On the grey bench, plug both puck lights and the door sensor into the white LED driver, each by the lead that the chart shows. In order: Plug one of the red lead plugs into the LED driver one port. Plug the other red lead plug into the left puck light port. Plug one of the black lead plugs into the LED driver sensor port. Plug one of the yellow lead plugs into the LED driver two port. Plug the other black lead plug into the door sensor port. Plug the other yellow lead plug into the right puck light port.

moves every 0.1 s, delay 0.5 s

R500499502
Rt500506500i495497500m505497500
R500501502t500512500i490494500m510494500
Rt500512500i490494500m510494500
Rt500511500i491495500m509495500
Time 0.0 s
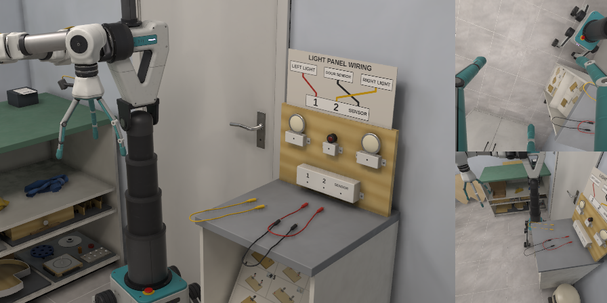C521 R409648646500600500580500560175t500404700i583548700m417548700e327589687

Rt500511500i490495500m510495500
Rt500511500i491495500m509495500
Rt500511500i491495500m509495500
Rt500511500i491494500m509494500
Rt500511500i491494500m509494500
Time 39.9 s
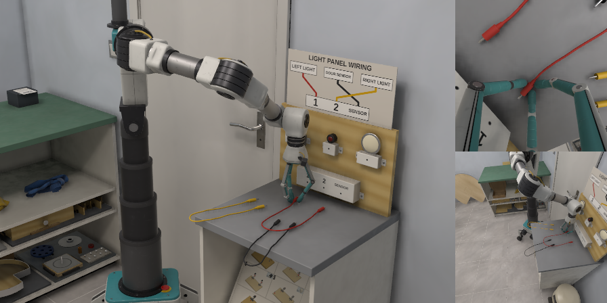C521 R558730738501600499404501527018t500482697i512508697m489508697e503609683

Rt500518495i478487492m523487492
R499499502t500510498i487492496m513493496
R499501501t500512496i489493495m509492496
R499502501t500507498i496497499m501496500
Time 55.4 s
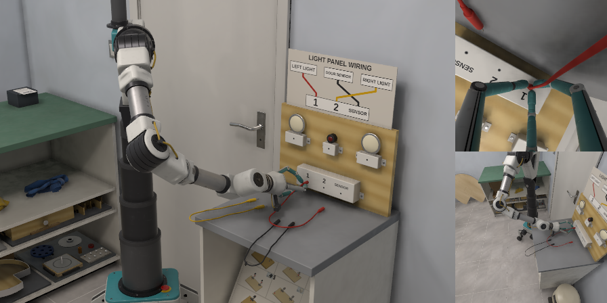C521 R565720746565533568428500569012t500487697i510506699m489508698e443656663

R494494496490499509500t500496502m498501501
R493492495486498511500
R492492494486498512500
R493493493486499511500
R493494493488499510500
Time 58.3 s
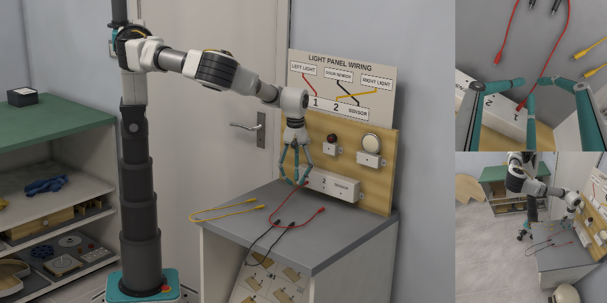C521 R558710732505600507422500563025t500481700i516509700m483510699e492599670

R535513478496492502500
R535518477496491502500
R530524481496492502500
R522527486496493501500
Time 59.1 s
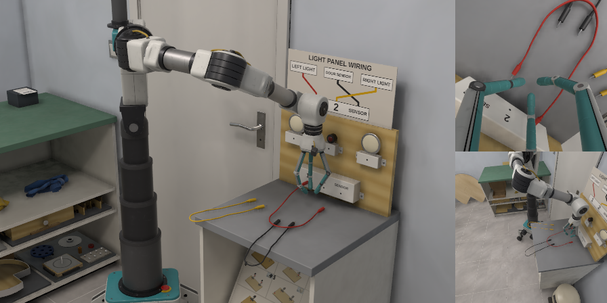C521 R571715722501600503416500554025t500481700i516509700m483510699e498601677

hold
hold
hold
R499503500t500503499i497499499m502499499
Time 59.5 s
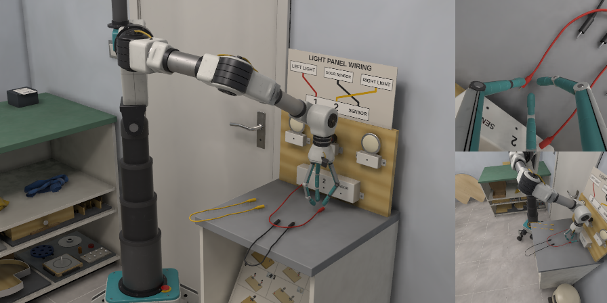C521 R577723719500600500413500549025t500481700i516509700m483510699e503606683

R500507500t500508498i491495497m509495497
R500510500t500502499i497499499m502499499
R500510501t500498501i502501501m499501501e503505506
R499509501i505503502m496502502
R498507501t500500501i502501501m500500501
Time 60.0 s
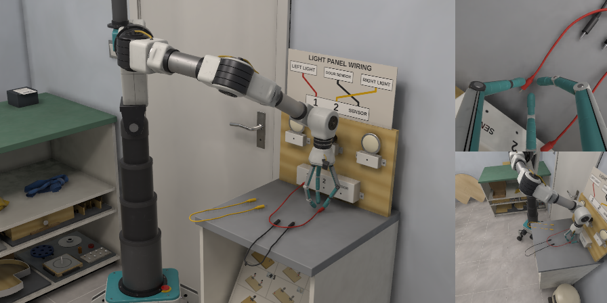C521 R577725719500600500413500549025t500481700i516509699m483510699e504607684

R498506501t500504499i495497499m504497499
R498505501t500501500i499499500m501499500
R499503501500500499500
Ri502501501
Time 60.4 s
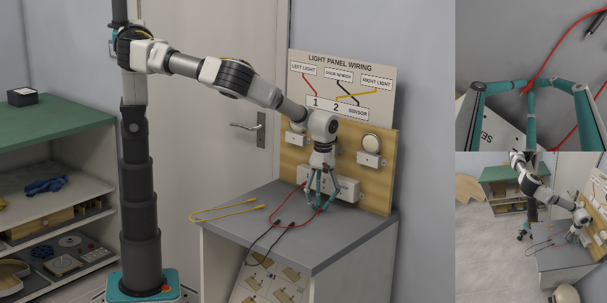C521 R577728718500600500413500549020t500483699i513508699m486509699e504609685

Rt500498501
Ri500500501m500500501
Ri497498501m503498501
hold
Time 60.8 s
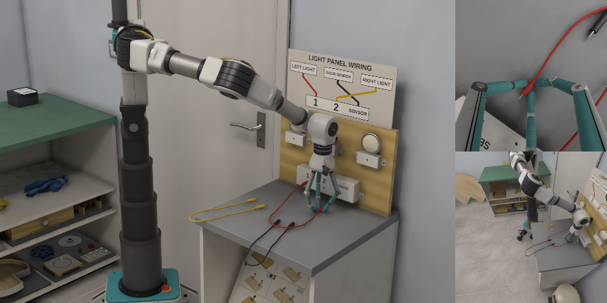C521 R577730718500600500413500549016t500485699i512507699m487507699e505609686

Rt500499500i496498500m504498500
Ri495498500m504497500
Ri496498500m504497500
Ri496498500m499500500
Ri499500500m500499500
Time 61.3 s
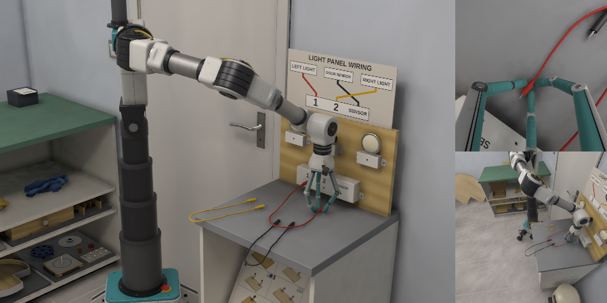C521 R577730718501600500413501549016t500485699i513507699m488507699e505609686

Rt500507498i493496497m508495497
Rt500514495i485490493m517490493
Rt500519493i479487490m521487490
Ri481487491m517488492
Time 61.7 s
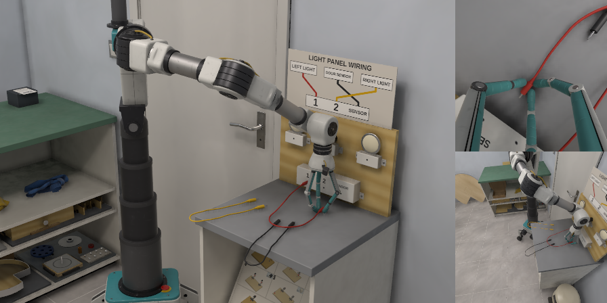C521 R577730719501600500413501549012t500483700i509505699m491505699e505610686

R497502501t500517494i482487491m515488492
hold
Rm515487492
hold
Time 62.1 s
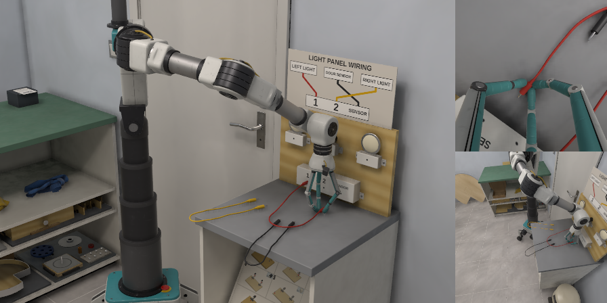C521 R578730718501600500413501549007t500485699i506505698m495504698e505610686

hold
R497497501
R497491501i483486491
R497482501
R497473502t500511497i490489495m508490496
R492467505501500499500
R487464509501501499500t500512496e489481484
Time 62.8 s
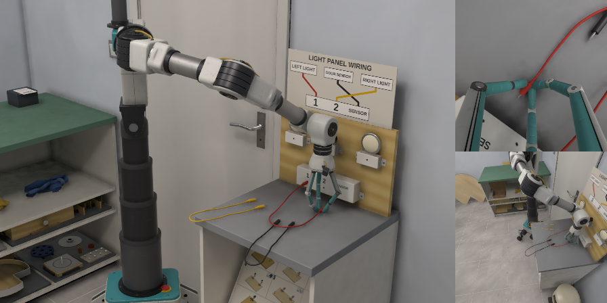C521 R578730718501600500413501549005t500486698i505504698m496504698e505610686

R479463514502502499500i491490495
R471462520502502499500
R464463524503502499500
R460463527503502498500
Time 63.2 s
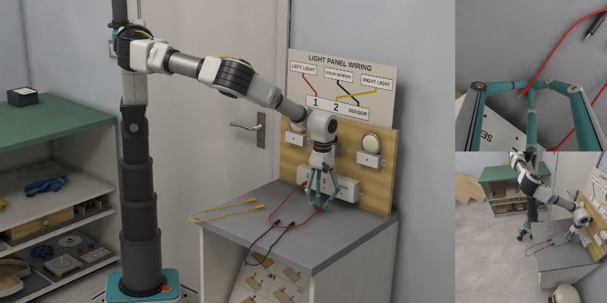C521 R577726719501600500413501549005t500485698i506504698m496504698e504608684

R458465528503502498500t500514495m507490495e480483479
R457466530503502498500e482486482
R456468531503502498500
R457467532503502498500
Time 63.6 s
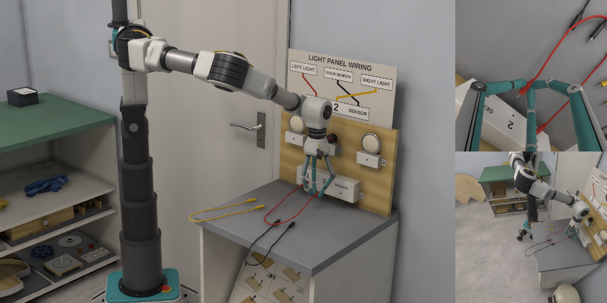C521 R572715722502600502414501551006t500484699i506503698m495503698e500601678

R458468533503502498500
R461467535503502498500
R468469537
R477472538502502499500t500515495i492489495m506490496e505489506
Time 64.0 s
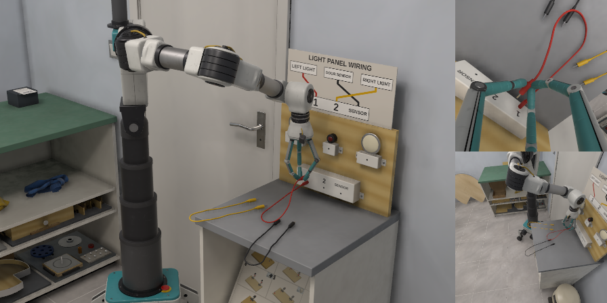C521 R560704731505600504415502552006t500485699i506503698m495503698e493596671

R492477536502502499500
R504484532
R510489525
R512493519501500500500
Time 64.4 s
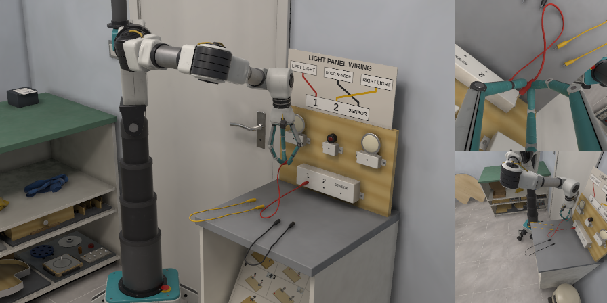C521 R547694741508599508416503555006t500485699i506503698m495503698e488593667

R508496512
hold
R500498503
Rm505490497
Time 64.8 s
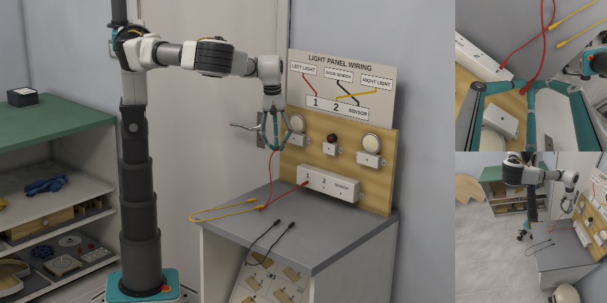C521 R543687753510599509417503556006t500485699i506503698m495503698e491590670

hold
hold
hold
hold
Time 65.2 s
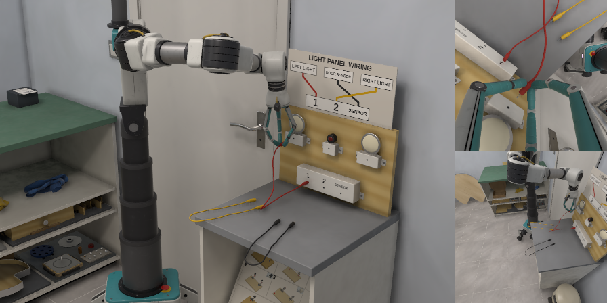C521 R546685758510599510417502556006t500485699i506503698m495503698e495589674

R500499500
hold
Ri493489496
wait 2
R502499506
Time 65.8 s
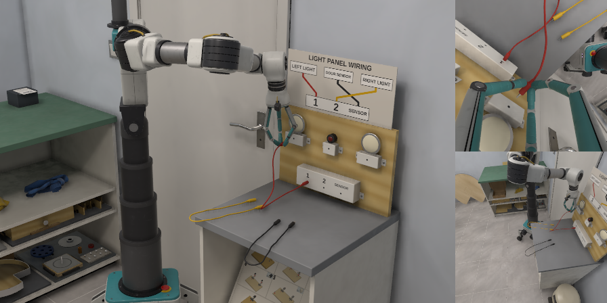C521 R546685758510599510417502556006t500485699i506503698m495503698e495589674

R506499511499499499500
R508500514499498499500
R509500514
R507499512
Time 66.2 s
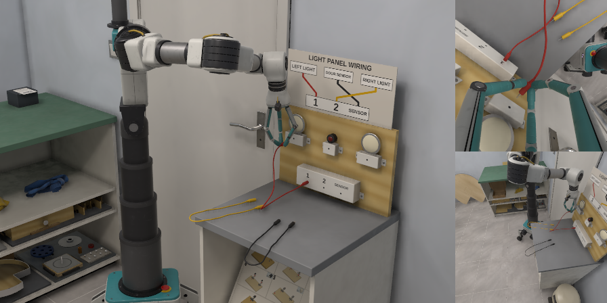C521 R547685757510599510417502556006t500485699i506503698m495503698e495589674

R506499510
R504499508
R504499507
R503498505501500499500
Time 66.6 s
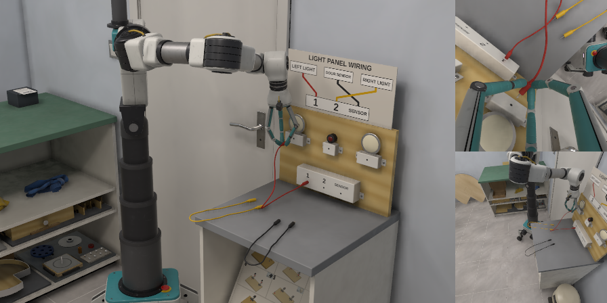C521 R548685759510599510417503556006t500485699i506503698m495503698e497589676

R501497504502500498500
R500496503503500497500
R500494503504500497500
R501494503504500497500
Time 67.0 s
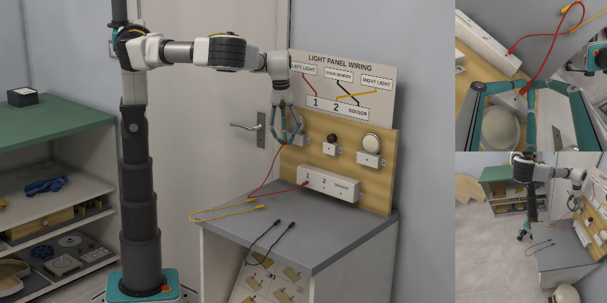C521 R551685763510599510416503555006t500485699i506503698m495503698e500589679

R502495504503500497500t500516494i491488494m506489496
R503496506503500497500t500518494i489486494m508487495
R504497507t500519493i487485492m510486494
Ri486484492m511485493
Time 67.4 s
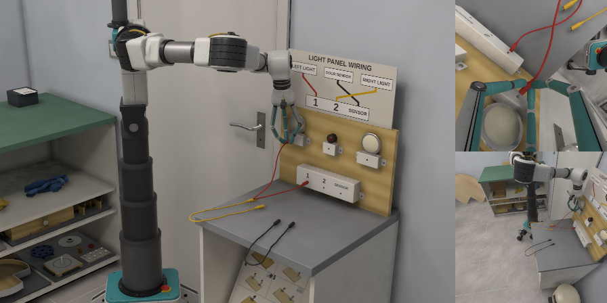C521 R552685764512599511417504555006t500485699i506503698m495503698e500589679

Rt500518494
Rm509486494
R501497504
hold
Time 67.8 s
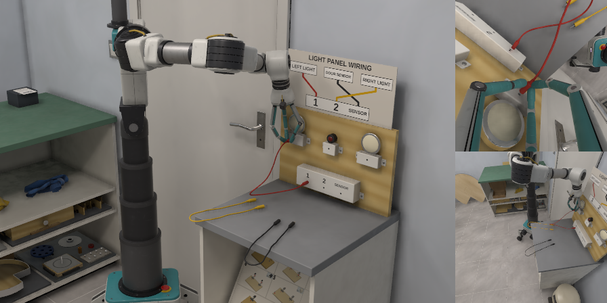C521 R553684765515598515417504555006t500485698i506503698m495503698e498590677

hold
hold
Rm508485494
hold
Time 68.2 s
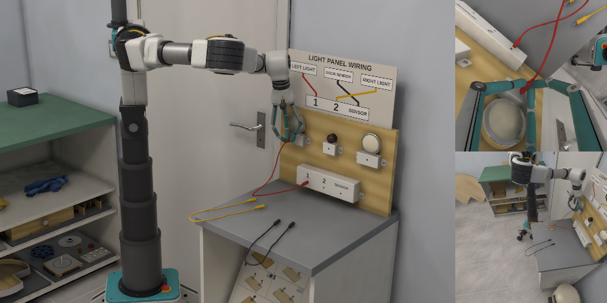C521 R553684765515598515417504556005t500484699i507502698m496502698e498590677

R500497504501499498500t500512496i491490495m505491496e497498497
R499497502503500497500t500503499i498498499m501498499
R497498499507500494500t500499500i501500500m499500500
R496499498512502491500t500499500i501500500m498501500
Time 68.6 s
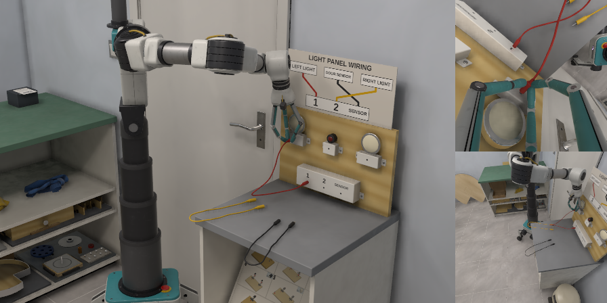C521 R553684765515598515417504556005t500484699i507502698m496502698e498590677

R495501496516502488500t500498500i501500500
R494502494519503486500t500498500i501501500m497501500
R494503494520503486500t500495500i506504500m493504501
R495503493521503485500i509506500m490506501
R495503494521503485500t500499500i507505500m491505501
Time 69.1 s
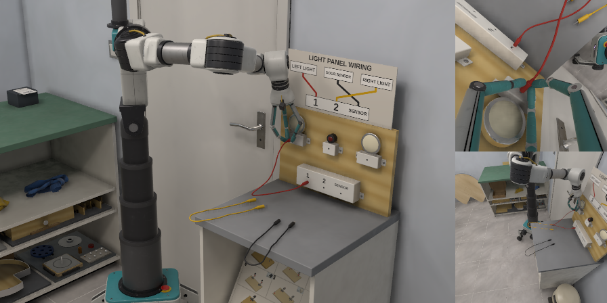C521 R553684765518597518417505556008t500483699i509503699m496503698e497590676

R495504494521504485500t500502501i503502501
R495504495520504485500i498499501m500500501
R495504495520503485500t500504500m501499500
R495504496519502486500t500505498i494497498m506496498
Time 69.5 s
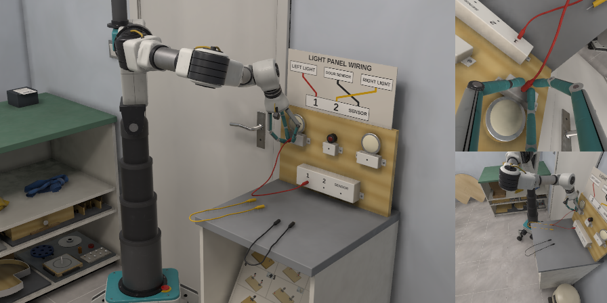C521 R553684765531589534419506559015t500479699i511505699m492505698e485598664

R495503497516502488500t500503500i499500500m501500500
R494503499512501491500
R495502500509500493500
R497501502509500494500m499500500
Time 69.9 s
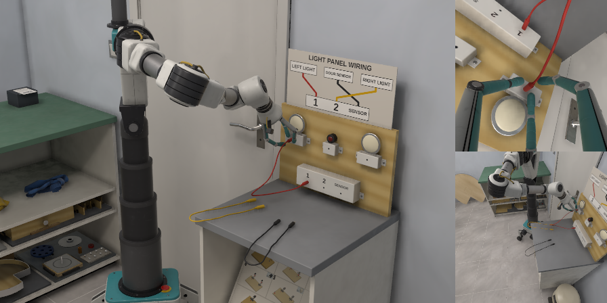C521 R554684763547573551423505564027t500479700i518510700m483510700e471607654

R497502500508500494500
R497501503508500494500
R497500503507500494500
R498500501507501495500
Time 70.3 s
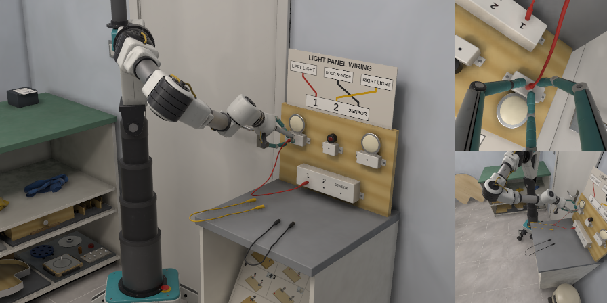C521 R553684763557555561426503567021t500483700i515508699m486508699e461615651

R499501502506501495500
R499501502507501495500
R500501500506502495500
R500502497505502496500
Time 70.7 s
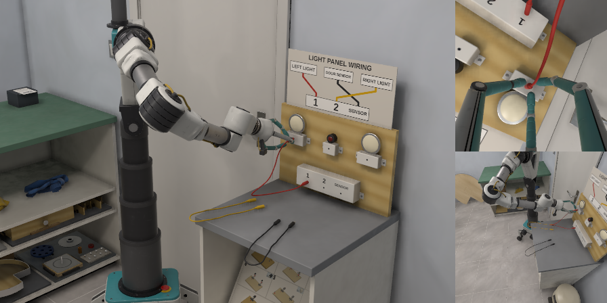C521 R552685763560546565426502567021t500483700i515509700m485508699e455622650

hold
hold
hold
R499498502
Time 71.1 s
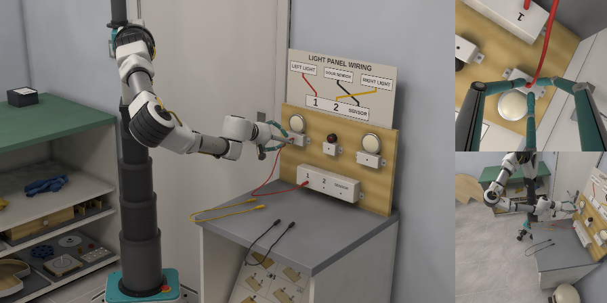C521 R552685764563537568426501568022t500483700i515509700m485508699e447634652

hold
hold
hold
Rt500501500i499500500
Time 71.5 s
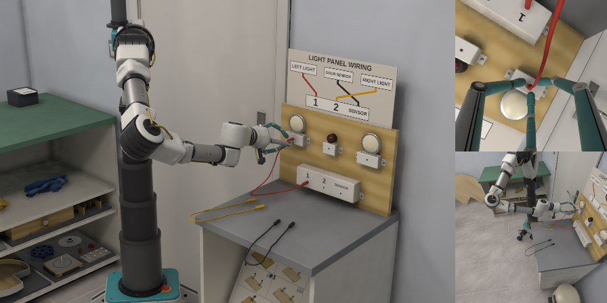C521 R552686762565532568427501569022t500483700i515509700m485508699e441643654

Rt500506498i493496498m507496498
Rt500504500i497498500m503499500
R500498502t500504500i496498500m503498500
Rt500503501i498498501m502499501
Rt500505500i496498500m503498500
Rt500501500i496498500m499500500
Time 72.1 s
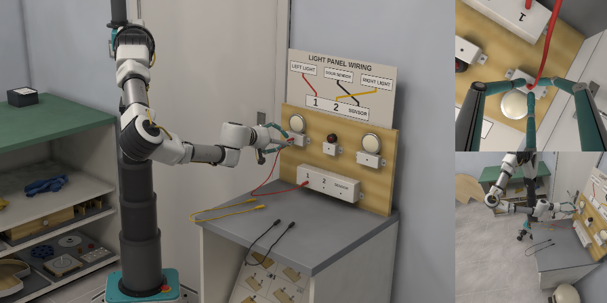C521 R552685762565532568428501569021t500484700i514509700m485508699e440643654

R499498502t500499500i496498500m499500500
Rt500503499i498499499m503498499
Rt500511497i491494496m512493496
Rt500515494i486491493m517490493
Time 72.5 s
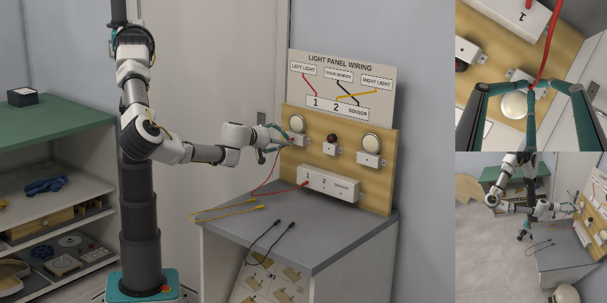C521 R553685762565532568428501569010t500489700i509505700m490506699e440643654

Ri485491493
Rm516490493
R499498502t500512496i485491493
R500497502i484491493m517490493
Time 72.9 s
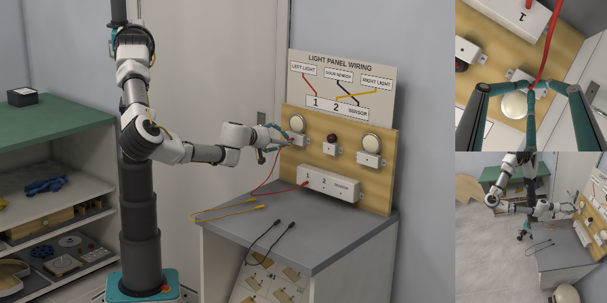C521 R553685762565532568428501569007t500490700i507504700m490506699e440643654

R501498503t500513496m517489493
R502498504t500513495i484490492
Rt500514494i482489491m519488491
Rt500516494i479488490m521487490
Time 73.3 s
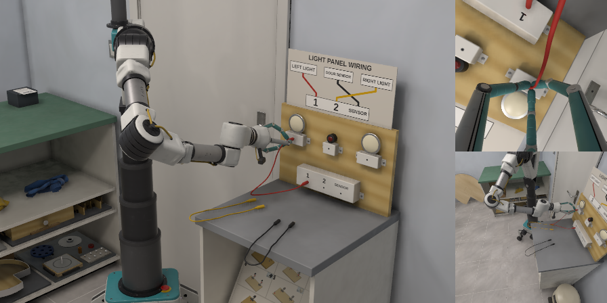C521 R553685762565532568428501569004t500493698i506504699m491506699e440643654

Rm522486490
Rt500516494m521486490
hold
Rt500517494i478487489m522485490
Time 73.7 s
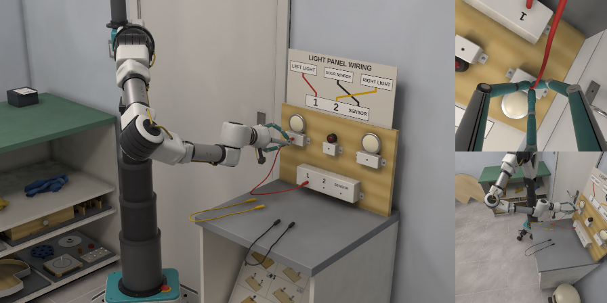C521 R553685762565532568428501569004t500493698i506503699m491506699e441643654

R502499505t500523490i471483483m529481484
Rt500524490i470483483m530480484
R503499506
R504499507
R506499508
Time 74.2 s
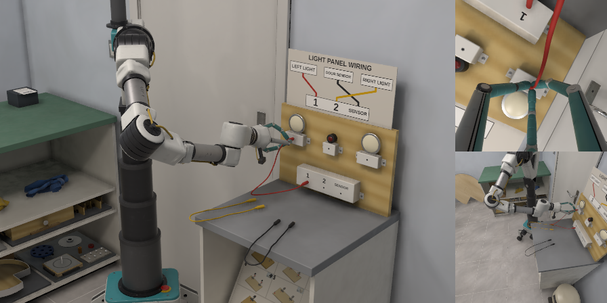C521 R553685762565532568428501569003t500493698i506503699m492507699e441643654

R507499509
R507500510
R506500509
hold
